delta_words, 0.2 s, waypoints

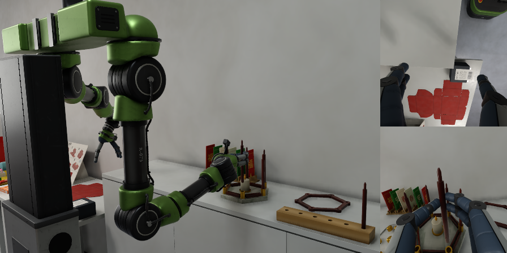R 191 318 1377, 65 1 76, 76 1 -65, 6, tips 0 -13 145, 12 10 146, -12 10 146. L -463 423 1909, 0 100 0, -71 0 -71, 126, tips 0 75 145, 12 -74 147, -12 -74 147. Base. Camera 509, 0 14 99, 100 3 0

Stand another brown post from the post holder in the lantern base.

R down 7 close 6t500515494i500487495m500486494 L right 0
